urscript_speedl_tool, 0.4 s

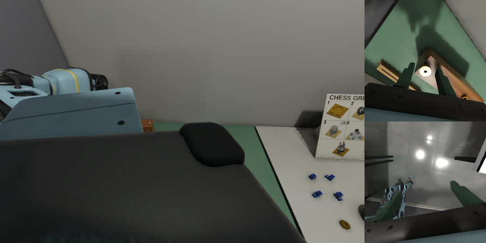R 458 190 -458, 0 100 0, 34 0 -94, 110. L -352 504 598, 1 100 0, 87 -1 49, 47. Base. Head 70 40. Camera 624, 0 64 76, 100 0 0

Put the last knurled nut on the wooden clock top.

speedl(in_tool([0.000, 0.000, 0.000, 0.00, 0.00, 0.00]), a=5) # right
rq_move(0) # right
speedl(in_tool([-0.010, 0.006, -0.026, 0.00, 0.00, -0.06]), a=5) # left
rq_move(145) # left
set_base([0.000, 0.000, 0.000])
set_head([0.00, 0.00])
